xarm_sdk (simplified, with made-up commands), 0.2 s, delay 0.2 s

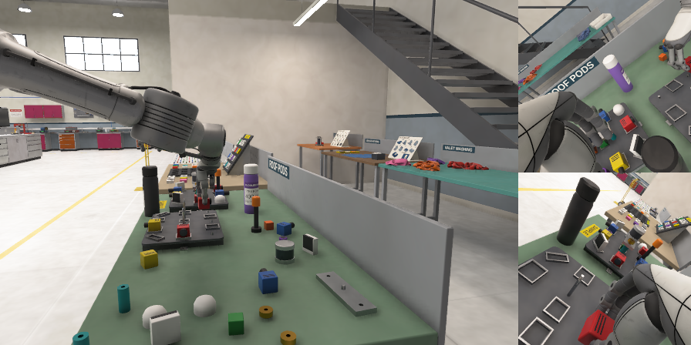R 667 56 107, -2 0 -100, 30 95 0, 29, tips 15 27 134, 26 72 135, 7 72 135, -11 47 60. L 593 391 259, -1 0 -100, -94 34 1, 45, tips 14 -20 134, 25 -81 136, 7 -81 135, -11 -44 71. Base. Camera 260 -934 349, 53 84 -15, 85 -53 -1
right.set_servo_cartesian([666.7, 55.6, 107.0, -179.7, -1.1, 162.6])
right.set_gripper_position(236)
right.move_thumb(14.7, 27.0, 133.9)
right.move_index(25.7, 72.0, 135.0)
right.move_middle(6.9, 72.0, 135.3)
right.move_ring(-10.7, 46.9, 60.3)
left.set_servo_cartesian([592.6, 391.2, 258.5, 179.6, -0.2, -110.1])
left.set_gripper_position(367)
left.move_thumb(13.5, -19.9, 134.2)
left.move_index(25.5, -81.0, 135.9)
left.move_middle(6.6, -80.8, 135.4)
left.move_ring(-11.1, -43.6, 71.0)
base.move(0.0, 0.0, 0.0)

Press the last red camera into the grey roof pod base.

right.set_servo_cartesian([706.0, 102.9, 84.9, -180.2, -0.1, 159.5])
right.set_gripper_position(114)
right.move_thumb(16.7, 55.0, 124.9)
right.move_index(24.0, 59.5, 131.1)
right.move_middle(6.2, 57.6, 129.4)
right.move_ring(-10.7, 46.2, 60.4)
left.set_servo_cartesian([592.5, 391.4, 258.5, 179.7, -0.1, -110.2])
left.set_gripper_position(366)
left.move_thumb(13.8, -19.5, 134.5)
left.move_middle(6.6, -80.9, 135.4)
left.move_ring(-11.1, -43.6, 71.1)
base.move(-0.1, -0.2, 0.0)
